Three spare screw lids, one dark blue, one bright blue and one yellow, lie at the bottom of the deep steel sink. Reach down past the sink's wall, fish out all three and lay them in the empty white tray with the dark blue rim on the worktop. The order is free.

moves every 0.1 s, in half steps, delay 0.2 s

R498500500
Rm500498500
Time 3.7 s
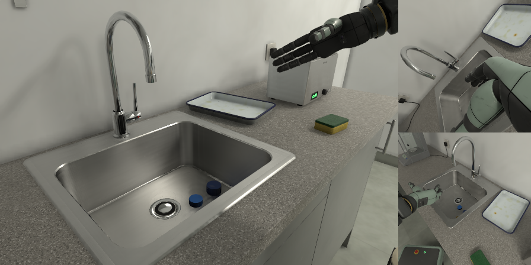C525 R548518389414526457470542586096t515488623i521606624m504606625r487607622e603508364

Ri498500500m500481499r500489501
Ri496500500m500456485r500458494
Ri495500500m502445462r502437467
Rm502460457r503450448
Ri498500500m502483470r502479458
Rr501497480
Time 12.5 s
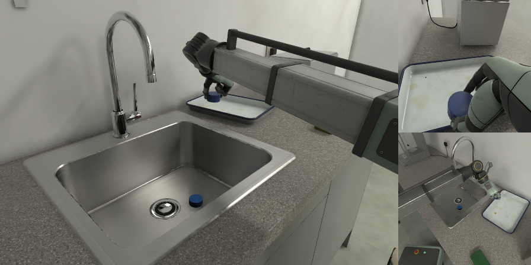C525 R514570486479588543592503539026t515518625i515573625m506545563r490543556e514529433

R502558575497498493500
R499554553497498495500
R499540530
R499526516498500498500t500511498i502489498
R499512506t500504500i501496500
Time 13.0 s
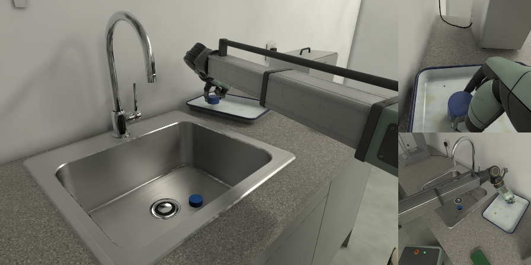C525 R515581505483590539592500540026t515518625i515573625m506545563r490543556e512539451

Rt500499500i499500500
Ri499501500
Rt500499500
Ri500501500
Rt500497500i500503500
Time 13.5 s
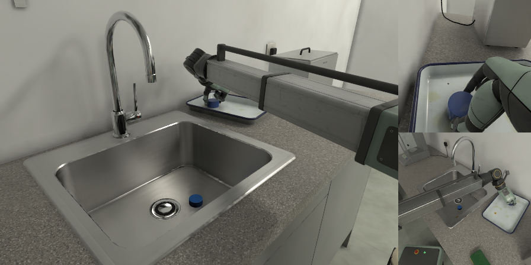C525 R515584507484591539592500540029t515516625i515575626m506545563r490543556e512540452

Rt500494500i500507500m500499503r500499503
Rt500492500i500509500m500499507r500498506
Rt500496500m500499508r500497507
Rm500500506r500499505
Rm500500505r500500504
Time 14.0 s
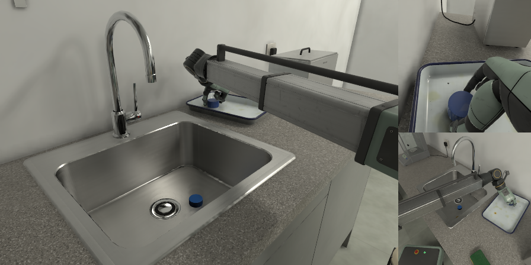C525 R515584507484591539592500540039t515509625i514583626m506543568r490541560e512540452

hold
Rr500500502
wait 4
R498496498
hold
hold
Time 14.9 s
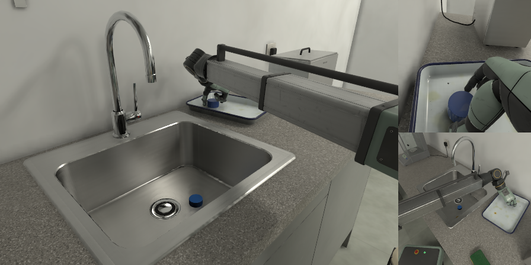C525 R515584507484591539592500540040t515509625i514585626m506543574r490541566e512540452

hold
R498474498
R497452491
R501438460500502502500
R503440421501502504500
R502452389501504506500
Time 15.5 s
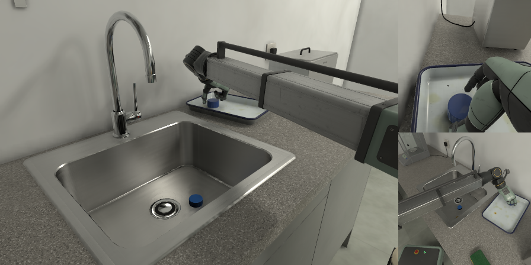C525 R515579506483591539592500540040t515509625i514585626m506543574r490541566e512534450

R501462372503504507500
R500478368501504506500
R496490366501504508500
R494498365499504508500
R492506365499504506500
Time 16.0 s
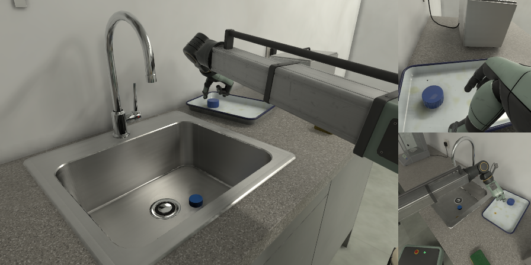C525 R515570481480589540593504537040t515509625i514585626m506543574r490541566e515528424

R492512365499506506500
R492518367499506506500
R489526368497506506500
R487534370497506504500
R482546375498506502500
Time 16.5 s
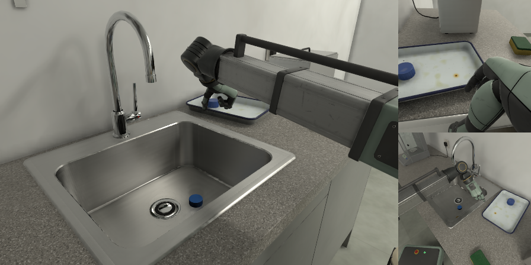C525 R514572451477588541594509533040t515509625i514585626m506543574r490541566e517530396

R479558383496508499500
R477574395494510499500
R473588404494512497500
R470596414493512493500
R465600421493512491500
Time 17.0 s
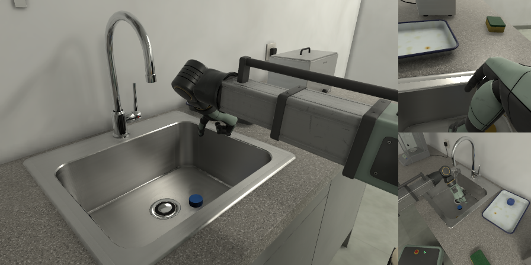C525 R510585424479589541596510527040t515509625i514585626m506543574r490541566e513542375

R458600426494512489500
R453598429494512487500
R454586438494512487500
R462570449495510491500
R477542470497506495500
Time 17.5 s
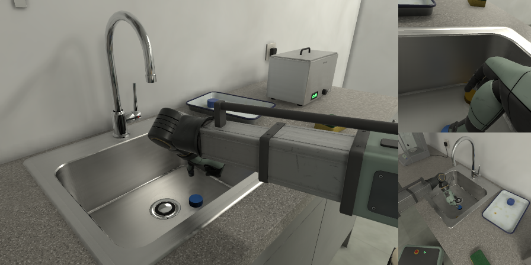C525 R502608407490591539598503518040t515509625i514585626m506543574r490541566e500561364

R490520486
hold
hold
R500498500
hold
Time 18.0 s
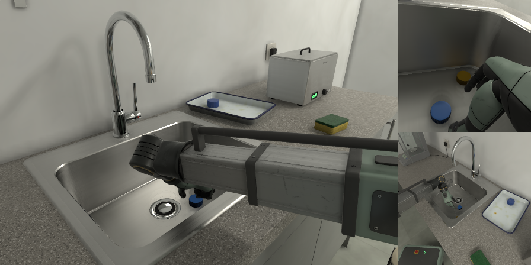C525 R499615401495592538599500514040t515509625i514585626m506543574r490541566e496566362

hold
hold
R500500502
hold
hold
R500498500
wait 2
R497514516i501499500
R495530532t500506500i501494500m500500499r500500499
R493548543t500501500i500499500m500500501r500499500
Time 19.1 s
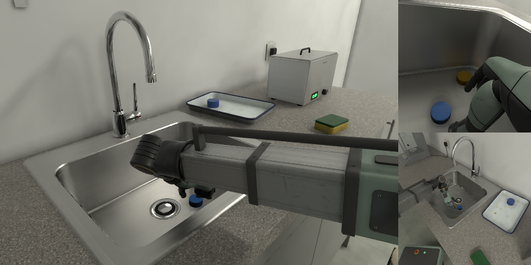C525 R499615402494592538599500514040t515509625i515585626m506543574r490541566e496566363

R493554541t500506500i500495500m500500499r500500499
R495550532t500499500i500499500m500500501r500500501
R496542522t500503500i500495500
R498526512t500504500i500495500
Ri500495500
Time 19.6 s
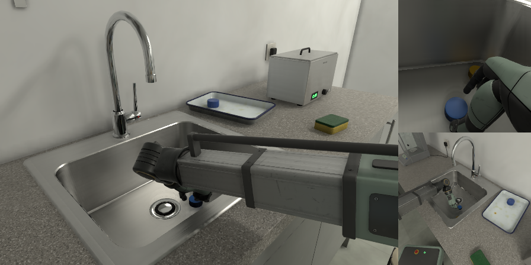C525 R498626410495592538599500514034t515513625i515580626m506543574r490540566e494576370

Rt500504500i500494500
Rt500505500i500494500
Ri500494500
Rt500501499i500498499
Rt500506498i500493498m500500499r500500499
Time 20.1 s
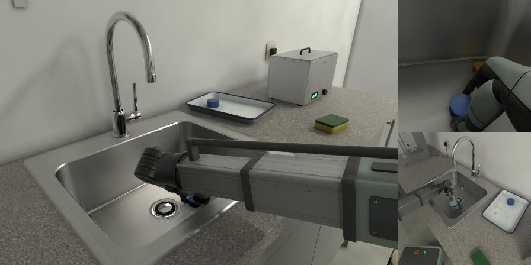C525 R498628411494592538599500514025t515518625i515572626m506543574r490540567e494577371

Rt500512498i501488497m500500497r500500497
Rt501516498i502486497
R500496500i502486497m500500497r500500497
R500486500t501515497m500500497r500500497
R500472500i502485497m500500497r500500497
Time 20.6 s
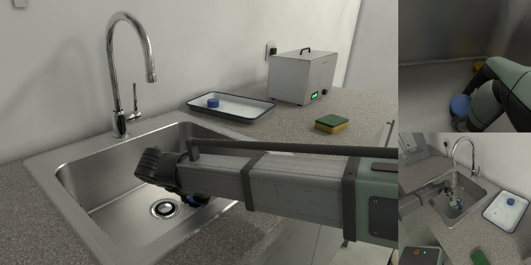C525 R498628411494592538599500514022t515520624i515570625m506543572r490540564e494577371

R498452500m500500497r500500497
R498440500
R498454500m500500497r500501497
R500476500
Rm500500497r500501498
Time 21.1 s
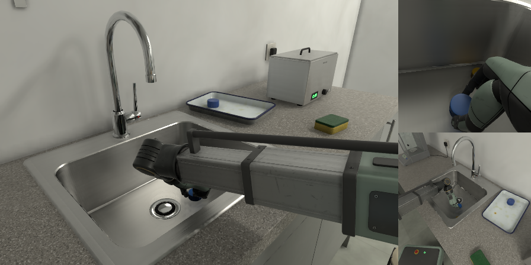C525 R497620411494592538599500514022t515520624i516570626m506543567r490540559e494569371

hold
Rm500501498r500501498
hold
hold
R511474508502496502500
R523446520503492505500
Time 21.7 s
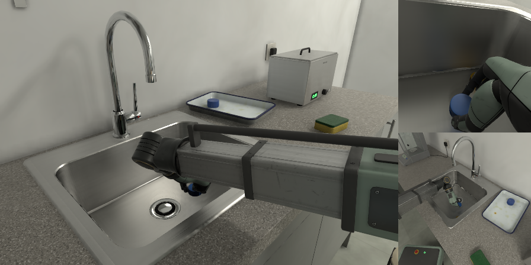C525 R498618411494592538599500514023t515520624i516570626m506544563r490542556e494568371

R539416531505488507500
R546400540507486509500
R549392547509486510500
R548388553509486508500
R545392560509486506500
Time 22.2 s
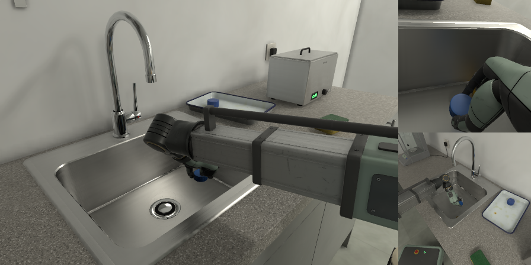C525 R504603417487591540598504522023t515520624i516570626m506544563r490542556e506553373

R539398569507488505500
R537410583506490503500
R535422597504492499500
R535438609
R533452617501496496500
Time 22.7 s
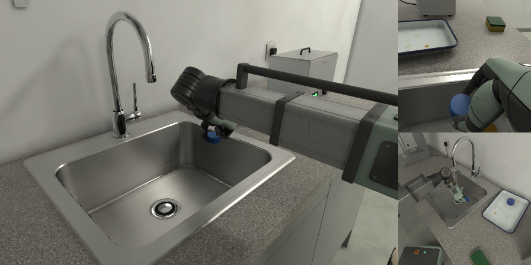C525 R513580433479588542595507531023t515520624i516570626m506544563r490542556e517536384

R533464621501498496500
R534470623499498494500
R534478625499498494500
R532486627499498494500
R532500627499498494500
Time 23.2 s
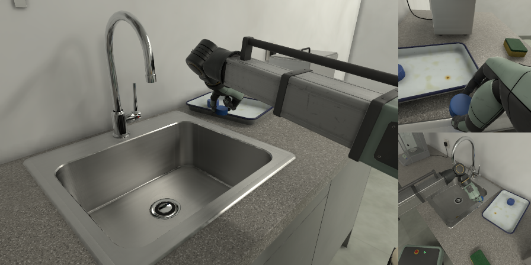C525 R521571459481589541594504534023t515520624i516570626m506544563r490542556e521529409

R530514623497498493500
R526536612497498493500
R520552599495498495500
R514560573495498495500
R510556550t502514497i501485496m500501499r500501500
